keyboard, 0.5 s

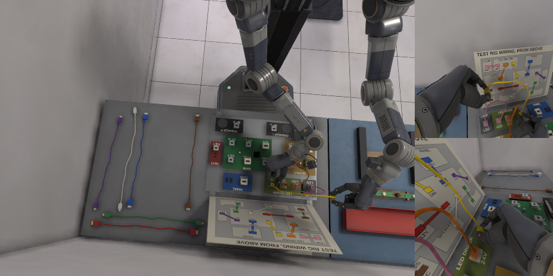R 265 1150 103, -9 73 -67, -100 -6 8, 3, tips 18 33 125, 16 56 126, 7 45 63, -10 43 56, -22 42 51. L 423 953 35, -59 81 -2, -3 0 100, 3, tips 16 -34 124, 16 -58 126, 7 -46 62, -10 -43 56, -22 -42 51. Base. Camera 1206, 1 97 24, 100 -1 0

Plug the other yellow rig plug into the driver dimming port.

R> d2 w2 i9 q3 j1 x3 thumb 0 5 -1 index 1 -5 -2 L> x3
